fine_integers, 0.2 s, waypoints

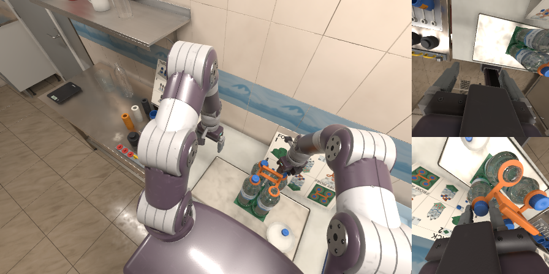R 486 -48 307, 0 0 -100, -73 68 0, 38. L 403 279 377, 1 0 -100, -1 -100 0, 94. Base. Camera 7 41 1061, 49 32 -81, 55 -84 0
48611,-4794,30738,-12468,28828,-5,3813,40294,27897,37727,31407,-216,126,9364,0,0,0

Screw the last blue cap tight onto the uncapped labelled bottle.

48464,-4875,31057,-12489,28805,-3,4613,40091,27895,37765,31416,-211,151,9400,-5,-3,2
